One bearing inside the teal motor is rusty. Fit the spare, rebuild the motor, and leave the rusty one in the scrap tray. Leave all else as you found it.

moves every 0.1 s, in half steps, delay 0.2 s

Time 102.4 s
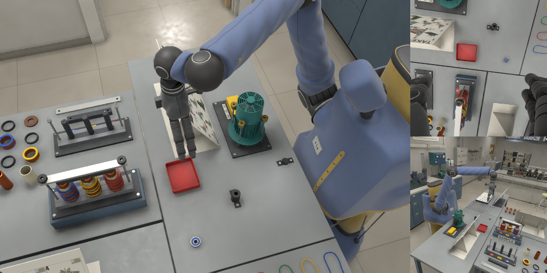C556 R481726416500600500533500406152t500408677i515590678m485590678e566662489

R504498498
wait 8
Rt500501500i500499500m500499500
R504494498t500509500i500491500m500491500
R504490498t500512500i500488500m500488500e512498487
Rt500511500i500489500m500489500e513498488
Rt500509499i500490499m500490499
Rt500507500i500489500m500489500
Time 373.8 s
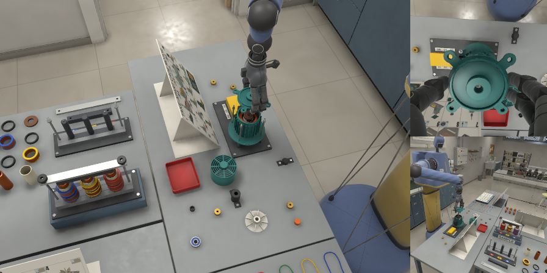C556 R544769481500600498526498403096t500439677i515557678m485557678e575647577

R529516395
R529534395
R529546402
R528556411e455536415
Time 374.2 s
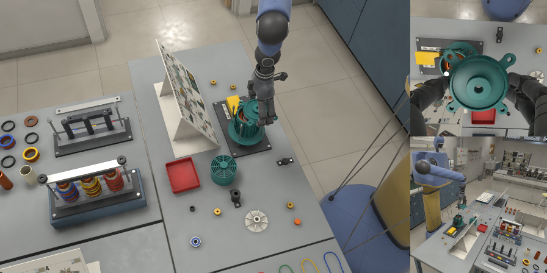C556 R549770461500600499526499403096t500439677i515557678m485557678e563647558

R527566418e459542415
R524576426e465554426
R520584433e471564430
R519594445e478572440
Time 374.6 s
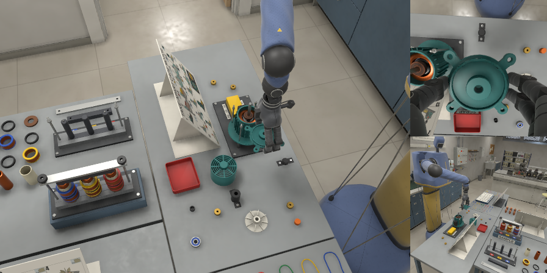C556 R554784442500600499526499403096t500439677i515557678m485557678e554656539

R513598453e482570451
R512604465e489576457
R509602475e495578465
R508600484e498574475
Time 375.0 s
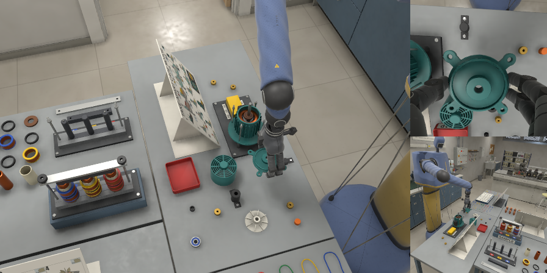C556 R557804431501600499526499403096t500439677i515557678m485557678e549670525

R505594491498502501500
R504572498e508566503
R501550502e509554507
R501530502
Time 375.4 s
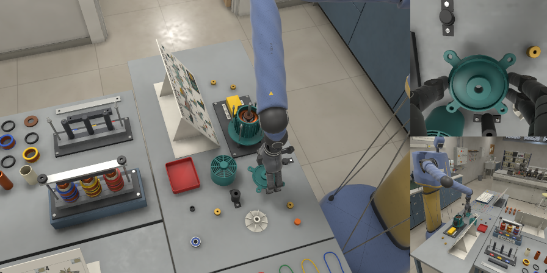C556 R558825427501600499525499403096t500439677i515557678m485557678e549685520

R503520501
R502508499
hold
R502498499
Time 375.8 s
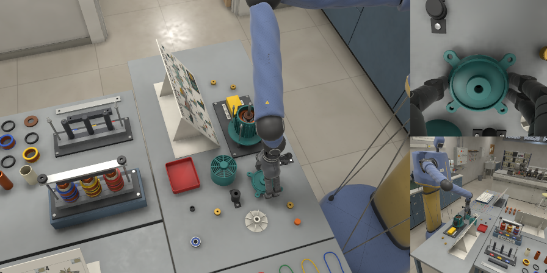C556 R558832428501600499525498403096t500439677i515557678m485557678e550689521

hold
R502500499t500512500i500490500m500490500
Rt500504500i500497500m500497500
Rt500499500i500501500m500501500
Rt500498500i500502500m500502500
Rt500497500i500503500m500503500
Rt500496500i500504500m500504500
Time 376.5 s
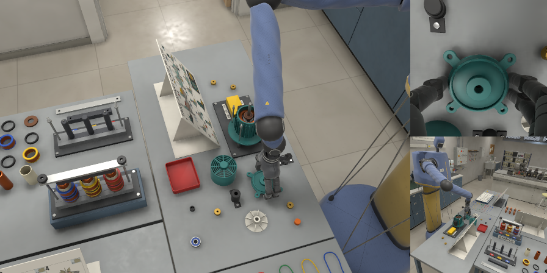C556 R558832427501600498525498403099t500437677i515559678m485559678e550689521

Rt500492500i500509500m500509500
Rt500494500
hold
hold
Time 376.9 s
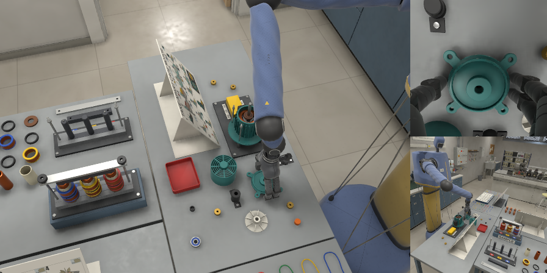C556 R558832428501600498525498403113t500430677i515566678m485566678e550689521

hold
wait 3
R502472499t500510500i500492500m500492500
R503444501501500502500t500514500i500489500m500489500
R500414504t500512500i500489500m500489500e497446519
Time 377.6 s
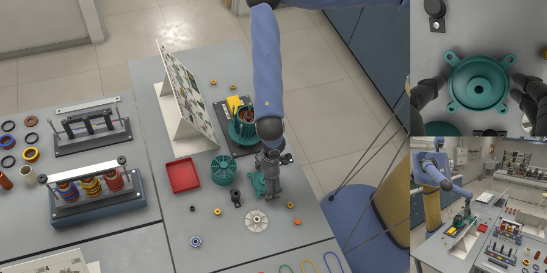C556 R558832428501600498525498403116t500430677i515568678m485568678e550689521

R501400508503500501500i500489500m500488500e497436519
R497388514t500503500i500488500m500488500e500424526
R496388523504500498500t500503500i500488500m500488500
R493388531504500498500t500506500i500488500m500488500
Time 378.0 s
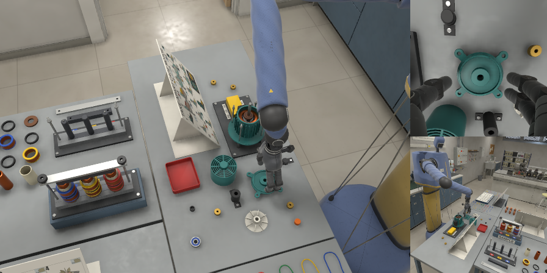C556 R557814429499600499525499403089t500443677i515555678m485554678e550675526

R492392538504498498500t500508500i500488500m500488500
R489398548504498500500t500511500i500488500m500488500e518432549
R487400557504500500500t500512500i500488500m500488500e523428557
R486408566t500512500i500487500m500488500
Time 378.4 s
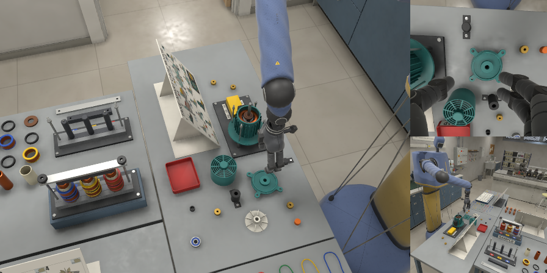C556 R555792437499600500526500403068t500449677i515540678m485540678e552661536

R481414575504500498500t500512500i500487500m500487500
R479428586506500500500t500512500i500489500m500489500
R478440593t500512500i500494500m500494500e546460581
R476458600t500513500i500496500m500496500e551448578
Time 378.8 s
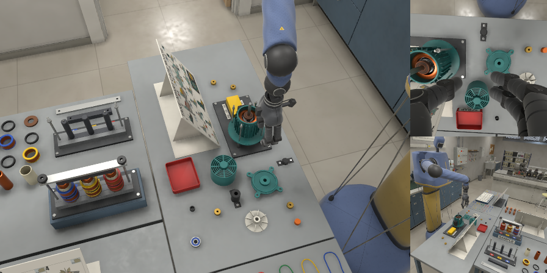C556 R551774451499600502526502403039t500464677i515526678m485526678e560649552

R475472603504500500500t500504499i500495499m500495499e552456574
R478496595t500503500i500499500m500498500e546490570
R481522581t500504499i500497499m500497499e536522563
R488548555t500511497i500493498m500493498e518530534
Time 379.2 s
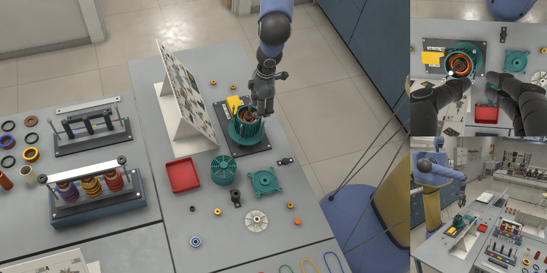C556 R546766472498600504526504404021t500476676i515519678m485519678e570642569

R494564528t500501500i500499500m500499500e502534510
R499572507503500501500t500499501i500503501m500503501e491552499
R502572499i500505501m500505501e490560496
R504562500
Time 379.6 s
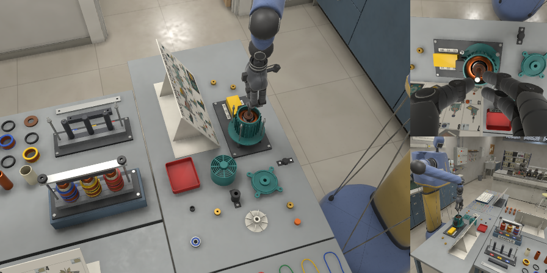C556 R543777483499600505526505404012t500481675i515516677m485516677e571649572

R504542500
R504516498
R506506498
hold
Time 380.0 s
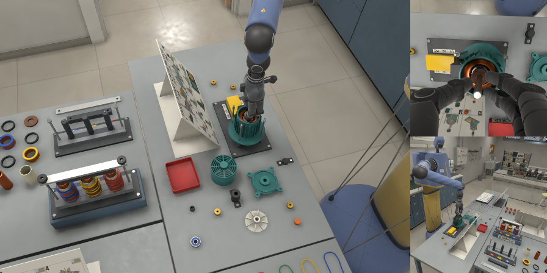C556 R543789483499600505526506404019t500478677i515520678m485520678e570656571

hold
hold
hold
R499510498
R498522496
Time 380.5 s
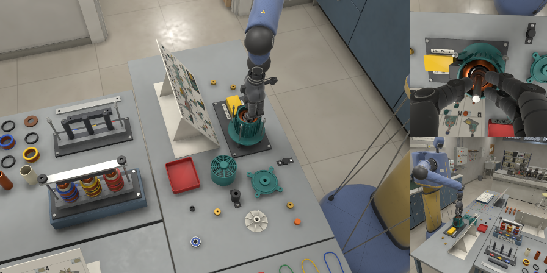C556 R543790483499600505526506404019t500478677i515520678m485520678e570656571

R500524496
R503516497
R504508498
hold
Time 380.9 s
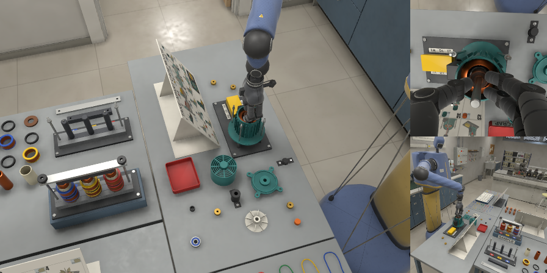C556 R543794482499600505526506404019t500478677i515520678m485520678e569659570

hold
Rt500504500i500496500m500496500
Rt500505500i500495500m500495500
Rt500505500
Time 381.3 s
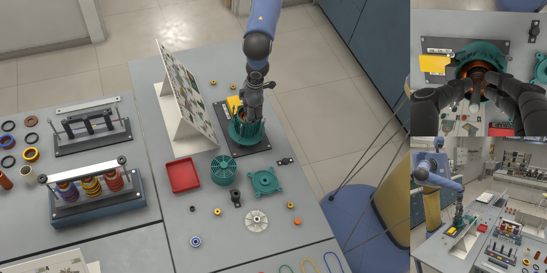C556 R543795483498600505526506404019t500478677i515520678m485520678e569659570

Rt500505500i500501500m500495500
Rt500501500i500499500m500499500
Rt500506497i500494498m500495498
Rt500511495i500489496m500491496
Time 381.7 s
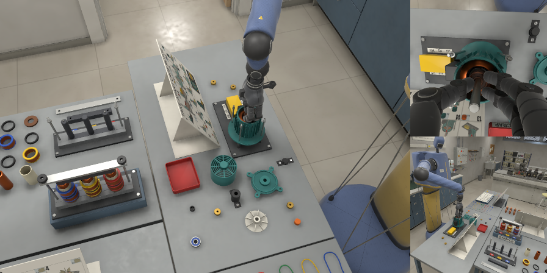C556 R543795483498600505526506404012t500482677i515518678m485516679e569659570

Rt500516493i500487495m500488495
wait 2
R502494499
R502486499
R503470497
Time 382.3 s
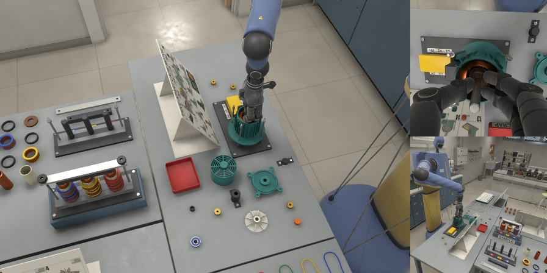C556 R543795483499600505526505404011t500483676i515517678m485516678e569659570

R503456497
R503448497e507476506
R504450498e507474506
R502452499e507476508
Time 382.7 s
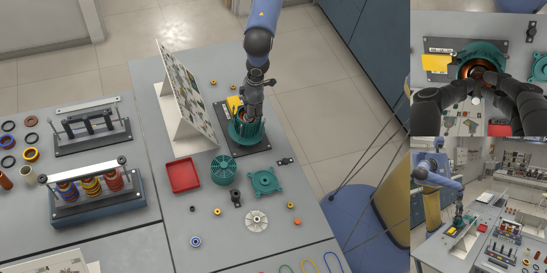C556 R543789482498600505526505404011t500483676i515517678m485516678e570656572

R502454499
R502454499
R504454498
R503456497
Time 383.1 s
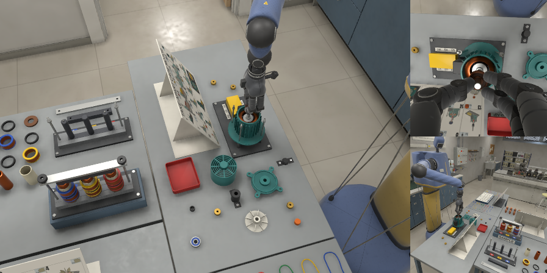C556 R543780483498600505526505404011t500483677i515517678m485516678e572651573

R501462497
R502478499
hold
hold
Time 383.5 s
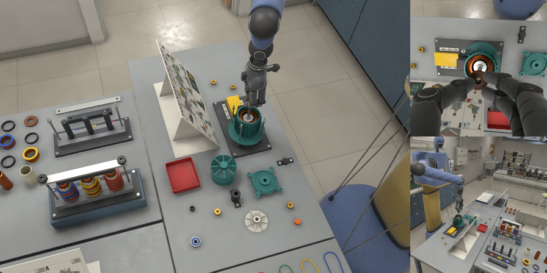C556 R543772482498600505526505404011t500483677i515517678m485516678e573648574

hold
R505486485
R506476472e491488482
R503482445e474486457
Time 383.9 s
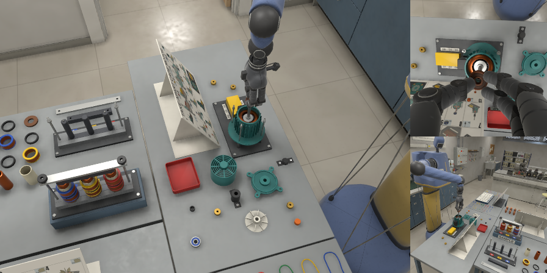C556 R543772483499600505526505404011t500483677i515517678m485516678e573648574

R499496423e459494432
R493512403e449504417
R485524398500498500500e448514409
R475530402t500514494i500488496m500490496e450518410
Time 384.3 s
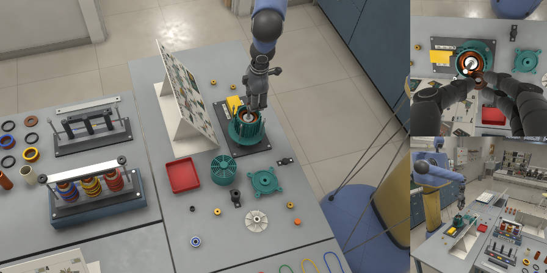C556 R542770470498600506526506404011t500483677i515517678m485516678e565645560

R468536405t500515493i500487495m500488495e455524410
R461538414e461528414
R453544422e467534418
R441544429e472534425
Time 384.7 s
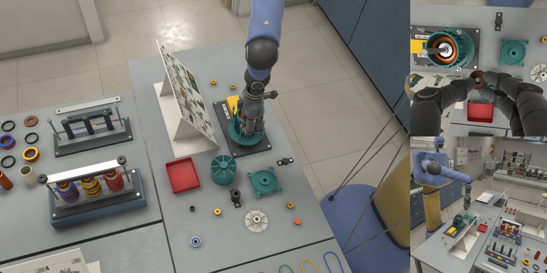C556 R536777450499600506527506404011t500483676i515517678m485516678e555649539

R431550437e476540430
R425550448499498503500e480538435
R419552460
R415550472
